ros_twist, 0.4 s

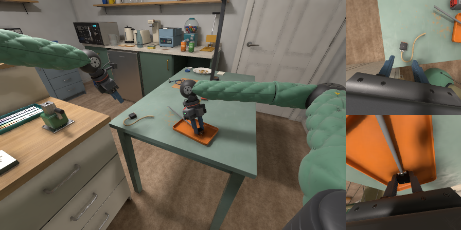R 578 -392 22, -43 -9 -90, 21 -98 0, 31. L 834 -62 148, 14 -35 -93, -93 -36 0, 48. Camera 142 -41 484, 75 -35 -57, -43 -91 0

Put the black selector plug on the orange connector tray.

right_twist: {linear: {x: -0.002, y: 0.000, z: 0.000}, angular: {x: 0.00, y: 0.00, z: 0.00}}
right_gripper: {position: 0.050}
left_twist: {linear: {x: -0.001, y: 0.002, z: 0.001}, angular: {x: 0.00, y: 0.00, z: 0.00}}
left_gripper: {position: 0.048}
